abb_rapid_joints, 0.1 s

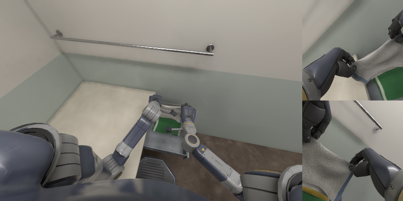R joints -84 -32 37 111 -62 -51 89, 462 -142 961, 67 -2 -74, 74 -3 67, 1, tips 17 45 122, 20 61 126, 4 60 127, -13 52 122, -28 54 109. L joints -54 8 20 106 -28 -70 30, 471 19 962, 24 -1 -97, -97 4 -24, 4, tips 17 -43 122, 20 -62 126, 3 -61 126, -12 -56 123, -27 -57 109. Torso joints 675. Base. Head 9 54. Camera 103 10 1526, 58 9 -81, 15 -99 0
T_ROB_R: MoveAbsJ [-83.6,-32.3,36.5,110.9,-61.8,-51.3,88.6], vmax, fine, tool0;
T_ROB_R: g_MoveTo 0.6;
T_ROB_R: Set_thumb [16.9,45.0,122.0];
T_ROB_R: Set_index [19.6,61.1,126.1];
T_ROB_R: Set_middle [3.8,60.1,126.6];
T_ROB_R: Set_ring [-12.6,51.8,121.6];
T_ROB_R: Set_little [-27.7,53.9,109.2];
T_ROB_L: MoveAbsJ [-54.1,8.2,19.8,106.3,-28.3,-69.6,30.3], vmax, fine, tool0;
T_ROB_L: g_MoveTo 3.7;
T_ROB_L: Set_thumb [16.7,-42.8,121.7];
T_ROB_L: Set_index [19.6,-61.9,125.8];
T_ROB_L: Set_middle [3.2,-61.0,125.9];
T_ROB_L: Set_ring [-12.3,-56.0,122.5];
T_ROB_L: Set_little [-27.3,-56.7,109.3];
Set_torso [674.7];
Set_base [0.0,0.0,0.0];
Set_head [8.5,54.3];

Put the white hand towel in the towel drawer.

T_ROB_R: MoveAbsJ [-83.7,-32.1,36.6,110.9,-61.7,-51.4,88.4], vmax, fine, tool0;
T_ROB_R: g_MoveTo 0.0;
T_ROB_R: Set_thumb [18.2,66.3,111.3];
T_ROB_R: Set_index [19.6,41.9,118.7];
T_ROB_R: Set_middle [4.5,49.0,121.2];
T_ROB_R: Set_ring [-12.6,51.7,121.5];
T_ROB_L: MoveAbsJ [-54.0,8.2,19.9,106.3,-28.2,-69.5,30.2], vmax, fine, tool0;
T_ROB_L: g_MoveTo 0.0;
T_ROB_L: Set_thumb [18.6,-63.5,111.6];
T_ROB_L: Set_index [20.3,-44.2,119.4];
T_ROB_L: Set_middle [4.8,-53.1,122.3];
T_ROB_L: Set_ring [-12.1,-54.5,121.9];
T_ROB_L: Set_little [-27.2,-56.7,109.3];
Set_base [-2.3,0.7,-1.2];
